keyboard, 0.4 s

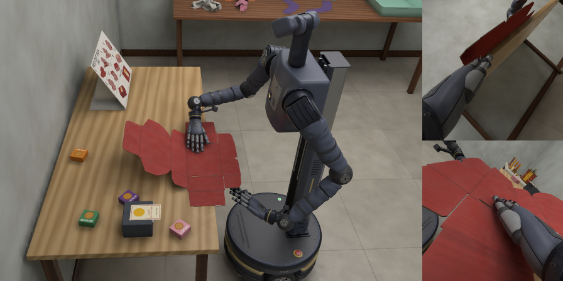R -7 1329 1608, 4 96 -26, 5 -26 -96, 31, tips 55 104 74, 27 144 96, 5 156 98, -18 147 95, -40 121 87. L 188 1416 1283, -72 63 29, 49 76 -43, 29, tips 55 -104 74, 26 -144 96, 4 -154 102, -17 -145 97, -40 -123 85. Base. Camera 2069, 3 62 78, 100 -4 0

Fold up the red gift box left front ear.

R> x16 index 1 -1 1 middle -1 -2 3 ring 0 -2 2 little 0 1 -2 L> a6 r30 s18 e3 l2 x1
